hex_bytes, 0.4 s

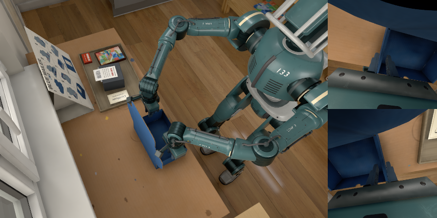R -3 1060 640, 1 100 -1, -47 1 88, 22. L 102 1059 435, 0 100 0, -48 0 88, 21. Base. Camera 1156, 5 85 53, 100 -6 0

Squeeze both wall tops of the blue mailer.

800800800800800800FF88008007FA800800800FF7800800800
